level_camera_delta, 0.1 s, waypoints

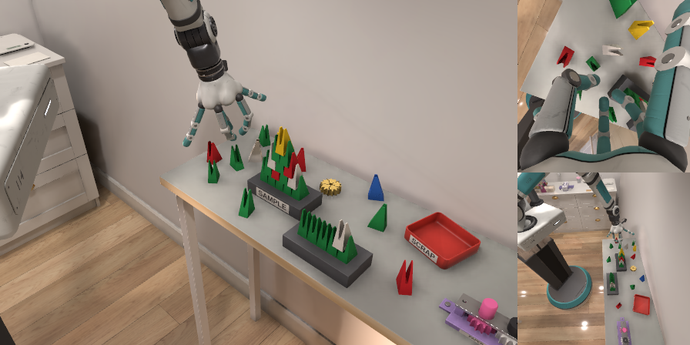R -69 533 931, 25 96 8, 51 -6 -86, 29, tips 0 -23 147, 112 -37 130, 13 18 146, -13 19 146, -109 -36 133. Base. Camera 652, -1 58 82, 100 2 0

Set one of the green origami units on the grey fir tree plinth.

R500522515501500500501t500500500i501500499m500500500r500501500l496499496 B500500500
